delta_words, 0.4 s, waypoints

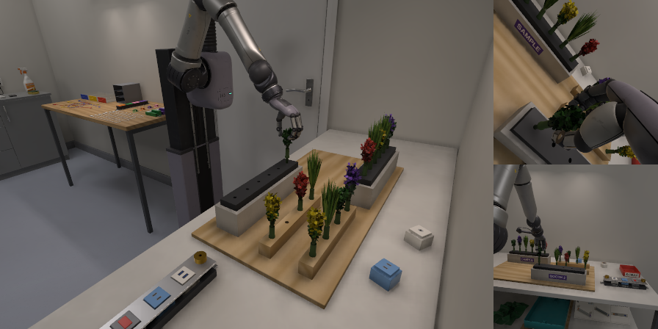R 119 262 804, -3 100 0, 79 2 -61, 37, tips 13 13 104, 18 63 105, 4 62 105, -11 56 102. Base. Camera 453, -1 41 91, 100 3 0

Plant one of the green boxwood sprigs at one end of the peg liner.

R down 21 near 1 tipaway 0 close 3t500502500i500499501m500499500r500501500 B500500500
